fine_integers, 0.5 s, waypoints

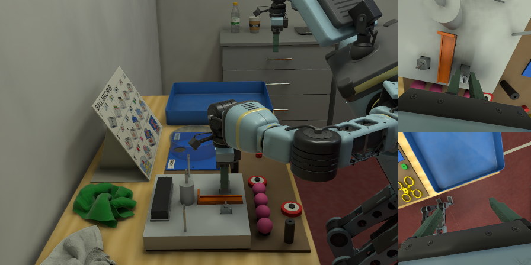R 380 -486 294, 0 0 -100, 0 -100 0, 110. L 517 272 86, 0 1 -100, 13 -99 0, 20. Base. Camera 408 1302 728, 15 -89 -42, -99 -16 -3
37966,-48629,29419,-31414,3,-6,11000,51745,27240,8606,-31296,-2113,-52,1991,0,0,0

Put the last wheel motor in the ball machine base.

37995,-48624,29416,-31413,3,-6,11000,51741,27244,7308,-31293,-2119,-67,1399,1,-1,0
